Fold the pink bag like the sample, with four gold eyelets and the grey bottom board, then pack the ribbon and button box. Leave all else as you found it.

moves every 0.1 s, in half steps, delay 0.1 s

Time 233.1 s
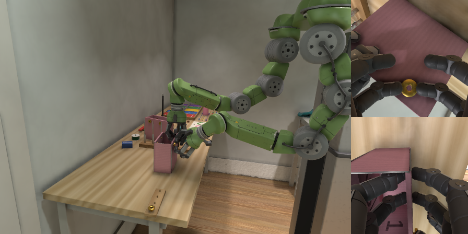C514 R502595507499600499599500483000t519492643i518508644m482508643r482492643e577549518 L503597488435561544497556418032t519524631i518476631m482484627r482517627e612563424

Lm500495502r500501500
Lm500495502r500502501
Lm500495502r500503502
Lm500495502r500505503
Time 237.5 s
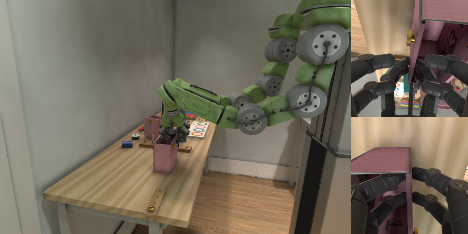C514 R502595507500600500598500483000t519492643i518508644m482508643r482492643e577549517 L500585491510586550401504513032t519524631i518476631m482475631r482524631e567548438

L497518501501502485500
L499524502504500482500
L500530500505498478500
L500530500505498478500
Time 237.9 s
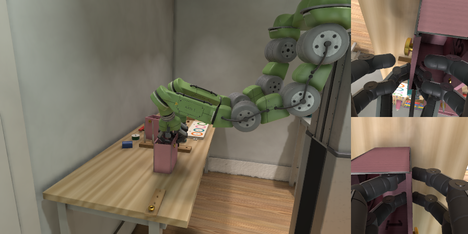C514 R502595507499600500598500483000t519492643i518508644m482508643r482492643e577549517 L500589491521584551402515516032t519524631i518476631m482475631r482524631e562546439

L498526499506498481500
Rt500515491i500481491 L500516500504498489500
hold
hold
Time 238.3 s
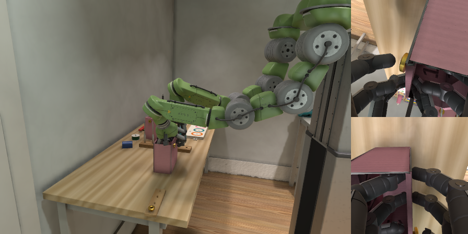C514 R502595507500600500598500483000t519492643i518508644m482508643r482492643e577549517 L500594491530579553405526515032t519524631i518476631m482475631r482524631e556544439

hold
hold
Lt500497500i500503500m500503500r500497500
Lt500495500i500505500m500505500r500495500
Li500505500m500505500r500495500
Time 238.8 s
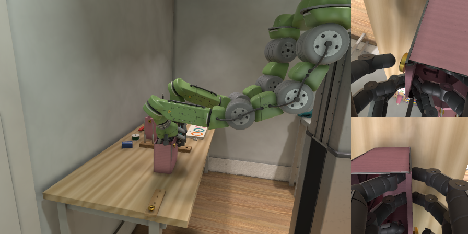C514 R502595507500600500598500483000t519492643i518508644m482508643r482492643e577549517 L500594491530579553405526515031t519523631i518477631m482476631r482523631e556544439

Lt500497500i500505500m500505500r500495500
Lt500498500i500505500m500505500r500495500
Lt500498500i500505500m500505500r500495500
Lt500497500i500505500m500505500r500495500
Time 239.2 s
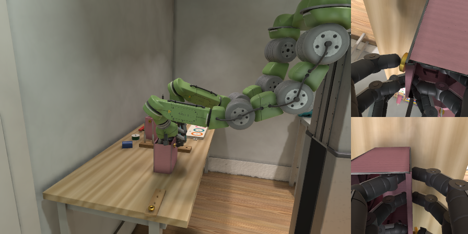C514 R502595507500600500598500483000t519492643i518508644m482508643r482492643e577549517 L500594491530579553405526515020t519518631i518483631m482482631r482517631e556544439

Lt500496500i500505500m500505500r500495500
Lt500496500i500505500m500505500r500495500
Lt500499500i500501500m500505500r500495500
Lt500501499i500500499m500501500r500495500
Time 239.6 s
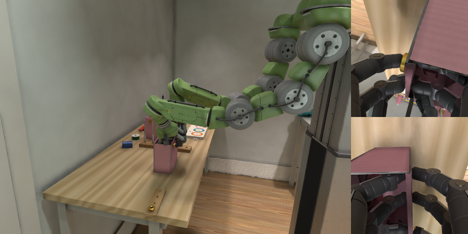C514 R502595507500600500598500483000t519492643i518508644m482508643r482492643e577549517 L500594491530579553405526515012t519515631i518487631m482488631r482511631e556544439

Lr500495500
Lt500493497i500510495m500509495r500491495
Lt500483490i500525483m500525482r500477482
Lt500475481i500535468m500535467r500467466
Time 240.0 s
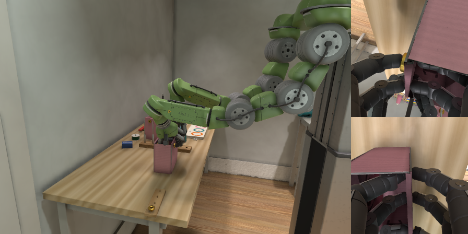C514 R502595507500600500598500483000t519492643i518508644m482508643r482492643e577549517 L500594491530579553405526515011t519515630i518487631m482488631r482509632e556544439

Lt500474478i500536463m500536463r500465461
Lt500475479i500535464m500536464r500465462
Lt501476480
Lr500465463
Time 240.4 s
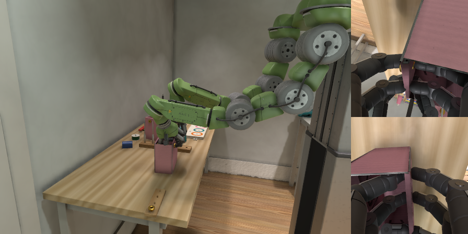C514 R502595507500600500599500483000t519491643i518508643m482509643r482492643e577549517 L500594491529579553404525516007t518511629i518489631m482489630r482508630e557544439

Li500536463
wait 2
Lt501487491i500523484m500523484r500478484
Lt500500499i500501500m500501500r500499500
Ri500483492m500481491r500522487 Lt500501500i500499500m500500501r500501500
Lt500501499m500499500
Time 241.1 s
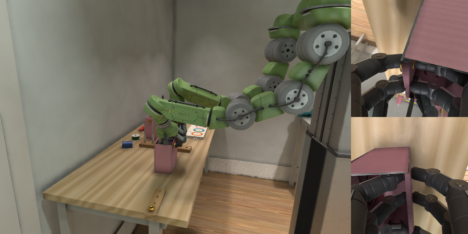C514 R502595507500600500599500483000t519491643i518508643m482509643r482492643e577549517 L500594491529579553404525515008t518513629i518489631m482488631r482508631e557544439

Lt500501499i500498499m500499499r500502499
Lt500502499i500498499m500498499r500503500
Lt500508500i500492499m500492499r500510500
Lt500511501i500487499m500488499r500514500
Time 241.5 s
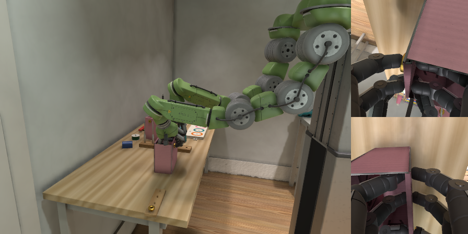C514 R502595507500600500599500483000t519492643i518508643m482509643r482492643e577549517 L500594491530579553405526515013t518515629i518486631m482486631r482511630e556544439

Lt501508502i500490500m500491500
Li500495500
Lt500501501
Li500501500
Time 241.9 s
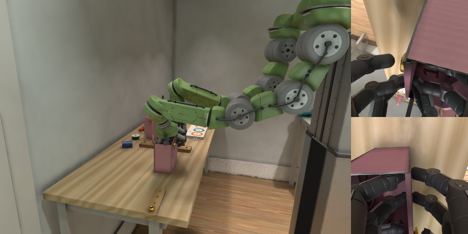C514 R502595507500600500598500483000t519492643i518508643m482509643r482492643e577549517 L500594491530579553405526515033t518524631i518475630m482477631r482524630e556544439

hold
hold
L502490501498500506500
L504478501495502515500
L506468502495502522500
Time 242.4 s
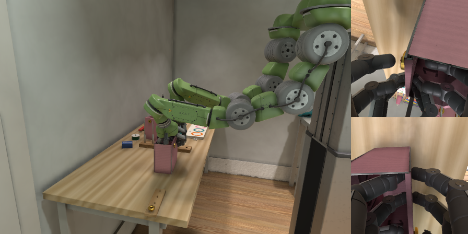C514 R502595507500600500598500483000t519492643i518508643m482509643r482492643e577549517 L500593491529580553404525515032t518524631i518476630m482476631r482524630e557544439

L506464502494502523500
L504464501494502525500t501500500
L504466501494502525500
L504474501496500520500
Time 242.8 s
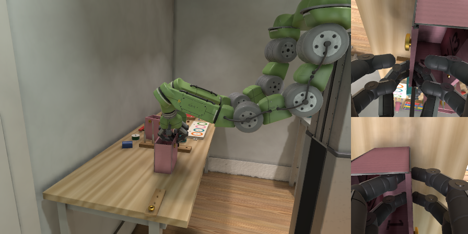C514 R502595507500600500598500483000t519492643i518508643m482509643r482492643e577549517 L500586491513586549401506516032t518524631i518476630m482476631r482524630e564547439

hold
L502496501499500502500
hold
hold
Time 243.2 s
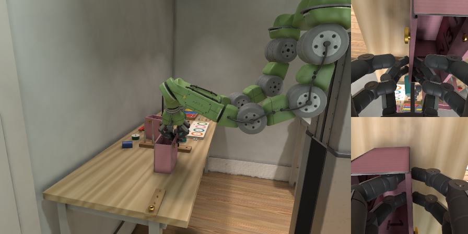C514 R502595507500600500598500483000t519492643i518508643m482509643r482492643e577549517 L500583491507588547401500515032t519524631i518476630m482476631r482524630e567548439

L500516500504500489500
L496530499506502477500
L495534496507502473500
L497532497506500475500
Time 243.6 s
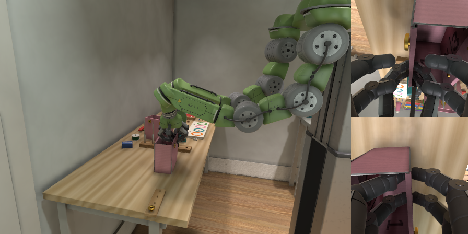C514 R502595507499600500598501483000t519492643i518508643m482509643r482492643e577549517 L500587491517585550402510517032t519524631i518476630m482476631r482524630e563546439

L498532499506498477500
L500528500504498480500
L502516501504498489500
L503506499
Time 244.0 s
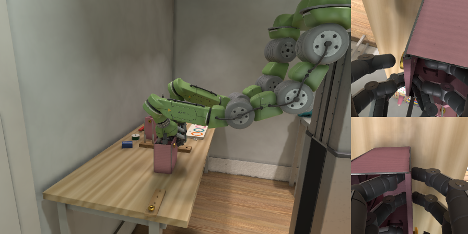C514 R502595507499600500598500483000t519492643i518508643m482508643r482492643e577549517 L499594491530579553405525517032t519524631i518476630m482476631r482524630e556543439

hold
Lt499500500
Lt499497500i500502500m500503500r500497500
Lt500495500i500504500m500505500r500495500
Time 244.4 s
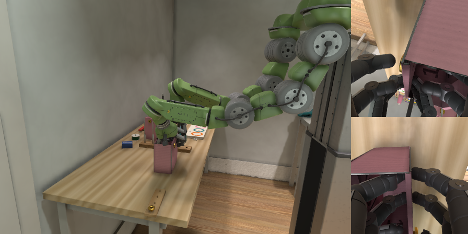C514 R502595507499600500598500483000t519492643i518508643m482508643r482492643e577549517 L499594490530579553405526516032t518524631i518476630m482476631r482524630e556543439

Li500504500m500505500
Lt500497500i500504500m500505500r500495500
Lt500498500i500504500m500505500r500495500
Lt500497500i500504500m500505500r500495500
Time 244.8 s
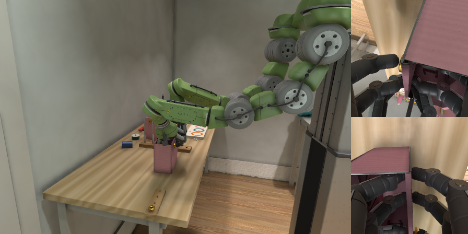C514 R502595507500600500598500483000t519492643i518508643m482508643r482492643e577549517 L499594490530579553405526516022t518519631i518481630m482482631r482518630e556543439

Lt500497500i500504500m500505500r500495500
Lt500496500i500504500m500505500r500495500
Lt500496500i500504500m500502500r500495500
Lt500496500i500499500m500499500r500495500
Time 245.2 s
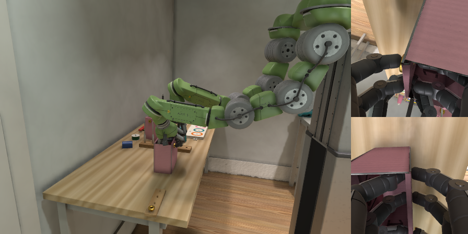C514 R502595507499600500598500483000t519492643i518508643m482508643r482492643e577549517 L499594490530579553405526516014t518515631i518485630m482487631r482513630e556543439

Lt500496500r500495500
Lt500501500r500495500
Lr500495500
Lt500490493i500516491m500517490r500486490
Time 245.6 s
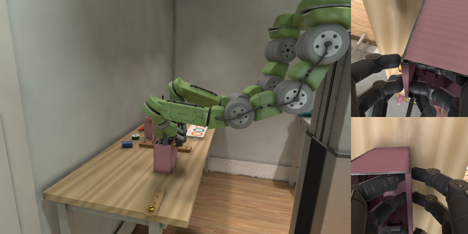C514 R502595507500600500598500483000t519492643i518508643m482508643r482492643e577549517 L499594490530579553405526516014t518513631i518483631m482485631r482507631e556543439

Lt500479485i500530478m500530477r500474476
Lt500475478i500536466m500536464r500467462
Lt500475479i500535467m500535466r500467463
Lt500476480r500467464
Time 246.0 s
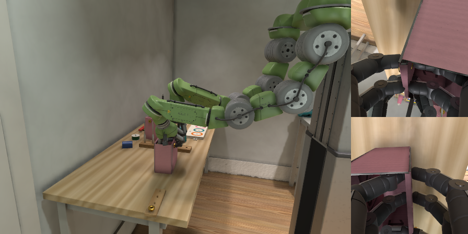C514 R502595507500600500599500483000t519492643i518508643m482509643r482492643e577549517 L499594491530579553405525516009t518510629i518486630m482487630r482507630e556544439

Li500535467
hold
hold
hold
L503498499499498496500
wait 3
Lt500487491i500522486m500522486r500479485
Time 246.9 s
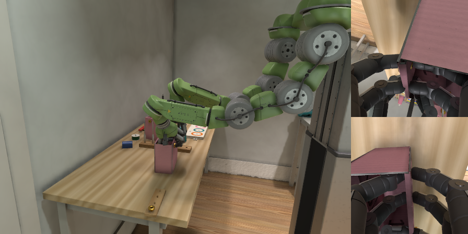C514 R502595507500600500599500483000t519492643i518508643m482509643r482492643e577549517 L499594491530579553405524517008t519510629i518486630m482488630r482507630e556544439

Lt500501500i500501500m500501500r500499500
Rm500480490r500521488 Li500499500m500500501r500501500
Lt500502500m500499500
Lt500502500i500498500m500499500r500502500
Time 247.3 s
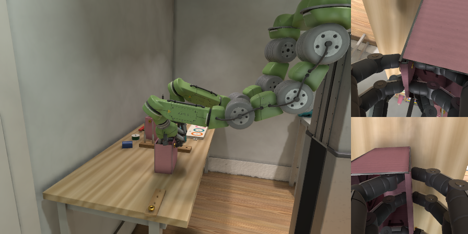C514 R502595507500600500599500483000t519492643i518508643m482509643r482492643e577549517 L499594490530579553405525516011t519512630i518485631m482486631r482507630e556544439

Lt500502500i500498500m500498499r500503500
Lt500509500i500491500m500492499r500512500
Lt500511501i500489500m500486499r500515500
Li500493500m500491500
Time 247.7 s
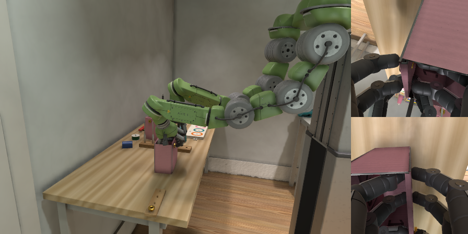C514 R502595507500600500599500483000t519492643i518508643m482509643r482492643e577549517 L499594490531579553405526516022t519518630i518480631m482482630r482514630e555543439

Li500498500m500497501
Lt500503501i500501500
L500498500t500502500
L500492500498500506500
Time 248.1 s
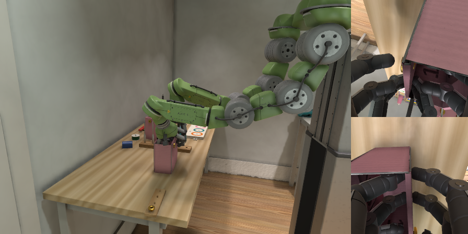C514 R502595507499600500598500483000t519492643i518508643m482508643r482492643e577549517 L499594490531579553405526516033t519524631i518475631m482476631r482524630e556543439

L502478501495502515500
L504466501495502522500
L506464502494502523500
L506466502494502525500t500499500
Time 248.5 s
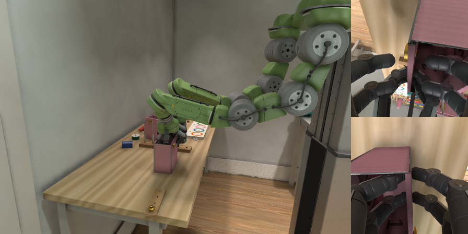C514 R502595507500600500598500483000t519492643i518508643m482508643r482492643e577549517 L499589490522583551403515516033t519525630i518476631m482476631r482524630e559545439

L504466501496502526500
L504472501496500520500
L502486501497500509500
hold
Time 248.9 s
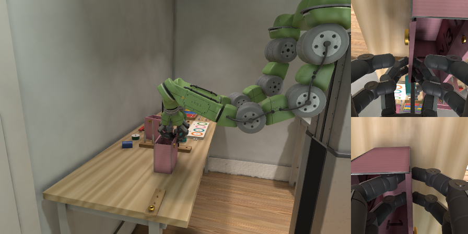C514 R502595507500600500598500483000t519492643i518508644m482508643r482492643e577549517 L500583490508588548401500516033t519524630i518476631m482476631r482524630e566547439

hold
hold
Rt500508496i500490496m500490495r500512494 L497498482491500501500t500499500i500503499m500503499r500498500
Rt500499500i500499500m500499500r500501500 L493494464482502504500t500496499i500506498m500506498r500495498
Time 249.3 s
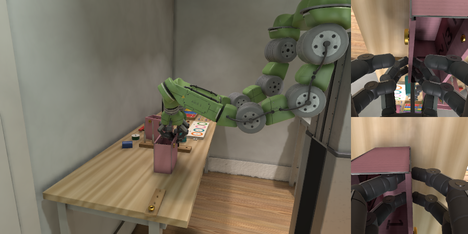C514 R502595507500600500598500483000t519492643i518508644m482508643r482492643e577549517 L499583490508588547401500517032t519524630i518476631m482476631r482524630e566547439

Ri500501500m500501500r500499500 L487492445473502506500t500499500i500501500m500501500r500499500
L485490432464502507500
L483490425460502508500m500497501r500502501
L483492429462502506500
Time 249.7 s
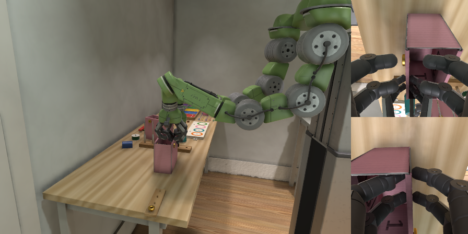C514 R502595507500600500598500483004t519490643i518510644m482510644r482490644e577550517 L496582477504596527402499518029t519522630i518478630m482478630r482522630e564544439

L489494456475502504500
L499496485
hold
hold
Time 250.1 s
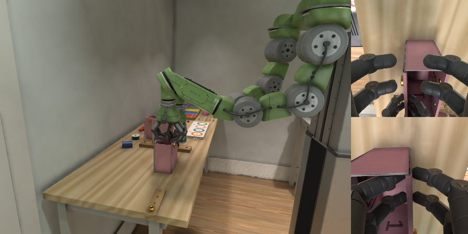C514 R502595507500600500598500483004t519490643i518510644m482511644r482490643e577550517 L493581469502599513402499519029t519523630i518477631m482477631r482522630e563542440

Ri500498500m500498500 L502498501
Rr500502500
Rt500494500i500506500m500505500r500494500 L497500482491500501500
Rt500487502i500512501m500512502r500488502 L491502451475502504500
Rt500485503i500514502m500514502r500485502 L485508425466502508500
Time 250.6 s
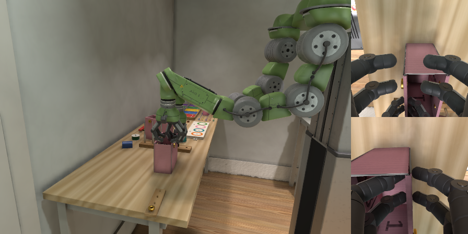C514 R502596507500600500598500483009t519487643i518512644m482512644r482488644e577550517 L493582466501600508402499520029t519523630i518477631m482477631r482522630e563542440

Rt500492503i500509502m500509502r500491502 L483520417466502508500
L487532413468502506500
Rr500499501 L488538410468502506500
R503496499 L487540407468502508500
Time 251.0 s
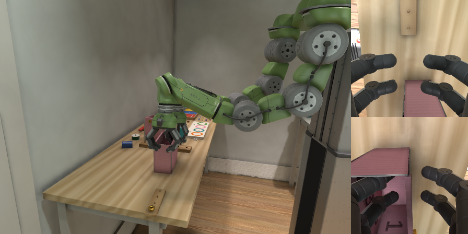C514 R502596507500600500598500483031t519476647i518523646m482523646r482477646e577550517 L489587448496599485402499521029t519523630i518477631m482477631r482522630e563545439

R502492501 L487542407468502508500
R502490501 L486542409468502506500
R502490501 L486542409468502506500
R502490501 L486542409468502508500
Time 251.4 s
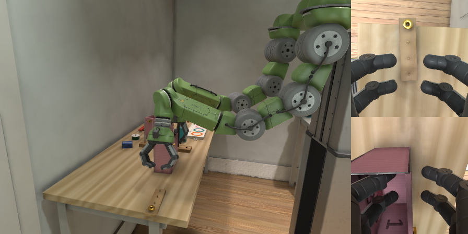C514 R502594507500600500598500483031t519476647i518523646m482523646r482476646e577549517 L485595428491593464403500523030t519523630i518477631m482477631r482523630e564552436

R502488501 L486544409468504508500
R502490501 L488538416470504507500
L491530432475502506500
L495520456484502505500
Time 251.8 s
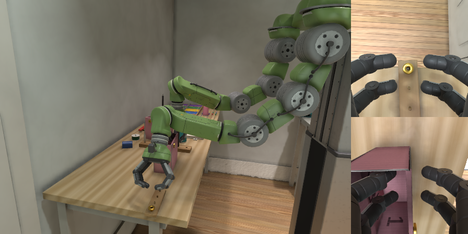C514 R502593507500600500598500483031t519476647i518523646m482523646r482476646e577548517 L481604409487583445403501524030t519523630i518477631m482477631r482523630e566557433

L497510482
R504498501
L502498501
hold
hold
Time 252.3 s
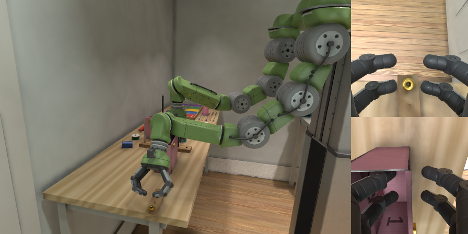C514 R502593507500600500598500483031t519476647i518523646m482523646r482476646e577548517 L480606405485580441403500525030t519523630i518477631m482477631r482523630e566558432

R502480501
R502462501
R502452501
R504456501
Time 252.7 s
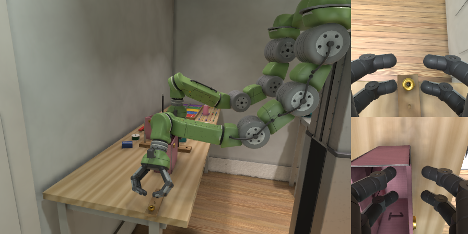C514 R502588507500600500598500483031t519476647i518523646m482523646r482476646e576547517 L480606405485580441403500525030t519523630i518477631m482477631r482523630e567558432

R501466503500504500500
R501476504500512500500e495474503 Le496500501
R499484510500522500500e497474503 Le496502501
R498490512500530500500
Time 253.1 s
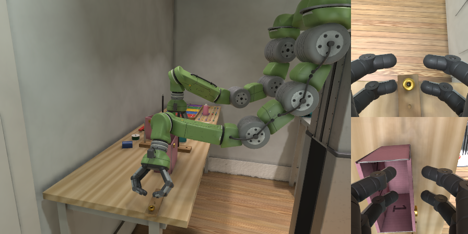C514 R502581508499600500597501477031t519476647i518523646m482523646r482476646e575542517 L480606405485580441403500525030t519523630i518477631m482477631r482523630e567558432

R496496513500532500500
R496498511498530499500
R498498512498526499500
R499498510500524500500
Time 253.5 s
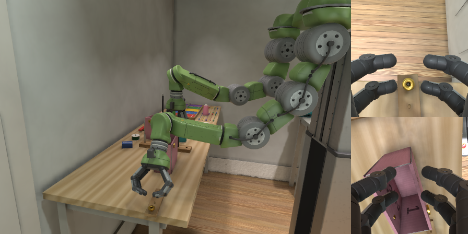C514 R500580510500600500590500456031t519476647i518523646m482523646r482476646e575539518 L480606405485580441403500525030t519523630i518477631m482477631r482523630e567558432

R497496509500524500500
R497498508500526500500
R497498509500528500500
R497498509498530499500
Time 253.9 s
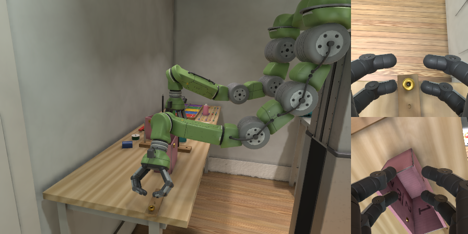C514 R499580512500600500580500440031t519476647i518523646m482523646r482476646e574538519 L480606405485580441403500525030t519523630i518477631m482477631r482523630e567558432

R497498509498530499500
R497498509498532499500
R497498509498534499500
R497498509497536501500
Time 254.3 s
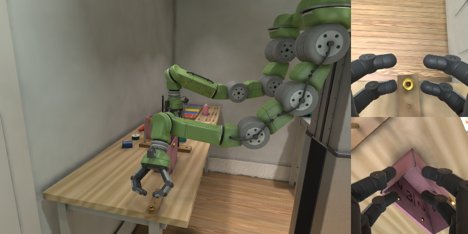C514 R498580514501600498564498423031t519476647i518523646m482523646r482476646e573536520 L480606405485580441403500525030t519523630i518477631m482477631r482523630e567558432

R497498509498536499500
R497498509498536499500
R495498509498538499500
R497500509498536499500
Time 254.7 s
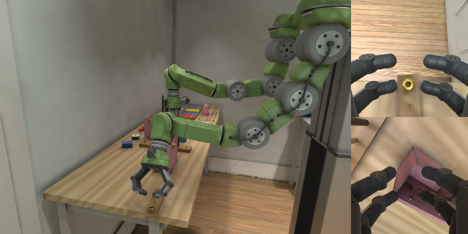C514 R497580516500600497541497409031t519476647i518523646m482523646r482476646e573534521 L480606405485580441403500525030t519523630i518477631m482477631r482523630e567558432

R497500508498534499500
R497498508498532499500
R497498508498532499500
R497498508497530501500
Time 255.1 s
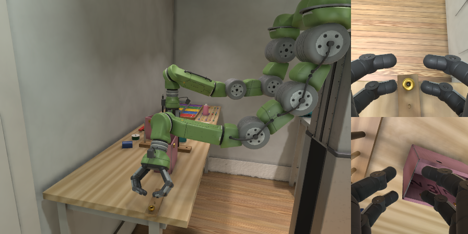C514 R496580518500600495517495402031t519476647i518523646m482523646r482476646e572533522 L480606405485580441403500525030t519523630i518477631m482477631r482523630e567558432

R497500508498530499500
R497500508498532499500
R496498507498532499500
R498498506498528499500
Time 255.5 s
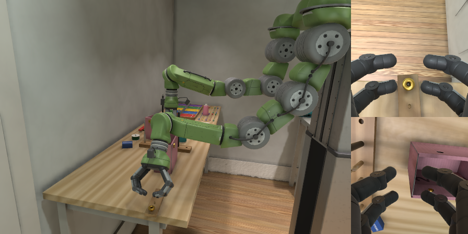C514 R495580519499600494494494400031t519476647i518523646m482523646r482476646e572531523 L480606405485580441403500525030t519523630i518477631m482477631r482523630e567558432

R499498504498518499500
hold
hold
hold
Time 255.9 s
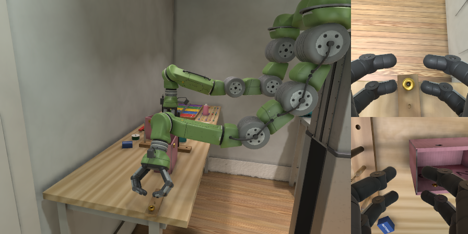C514 R494580520499600493483493402031t519476647i518523646m482523646r482476646e571530524 L480606405485580441403500525030t519523630i518477631m482477631r482523630e567558432

hold
R499508489506500500500 L503516499499498502500
R497520478513500500500 L504534499497498501500
R496528480513498500500 L504540499498498499500
R497532489509498499500 L502534501
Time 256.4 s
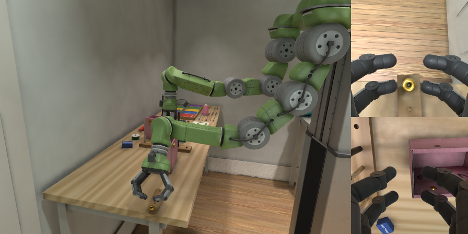C514 R493583517499600498483498401031t519476647i518523646m482523646r482476646e570531522 L481610405486579440403500524030t519523630i518477631m482477631r482523630e567558432

R499534496 L500526500
R504532499 L504520501
R504520501e502516501 L504510501
Re499510502
